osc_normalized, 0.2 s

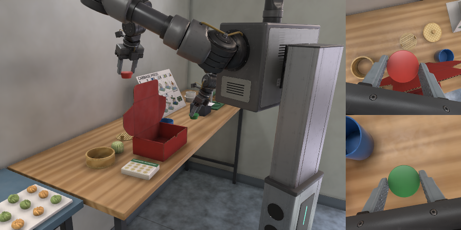R 544 -132 97, 39 16 -91, 39 -92 0, 56. L 557 288 371, 43 -3 -90, -7 -100 0, 56. Base. Camera -480 882 549, 73 -61 -31, -64 -77 2

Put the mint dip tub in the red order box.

[0.000, 0.000, 0.000, 0.000, 0.000, 0.000, 0.16, -0.131, -0.272, 0.098, 0.002, 0.001, 0.104, 0.16, 0.000, 0.000, 0.000]
